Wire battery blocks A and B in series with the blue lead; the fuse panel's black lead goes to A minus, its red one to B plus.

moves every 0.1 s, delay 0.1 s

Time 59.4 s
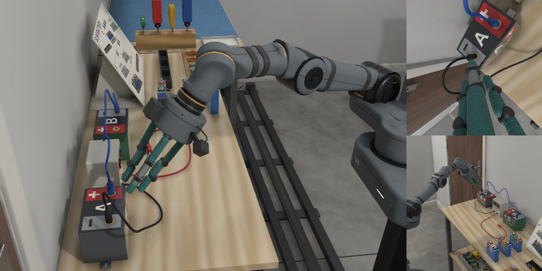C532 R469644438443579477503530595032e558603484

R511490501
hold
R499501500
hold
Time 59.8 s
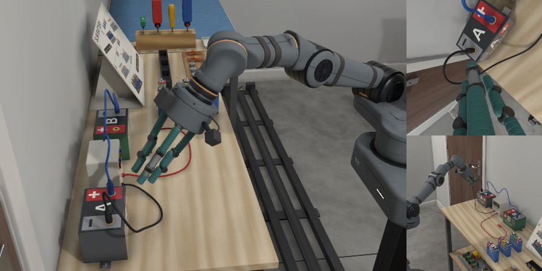C532 R473640439444580477503530595032e563599485

hold
hold
B500496500
B500488500
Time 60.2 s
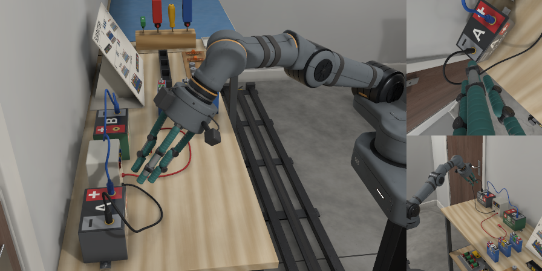C532 R473640439444580477503530595032e563598485

B500479500
B500469500
B500460500
B500452500
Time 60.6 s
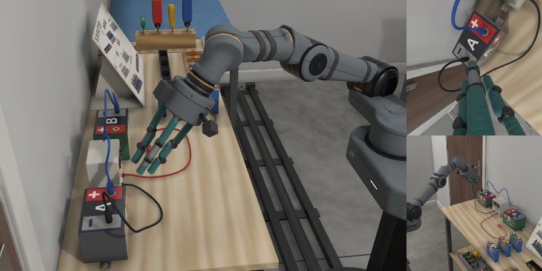C532 R472640449444580477503530595032e562598493

B500446500
B500441500
B500437500
B500434500
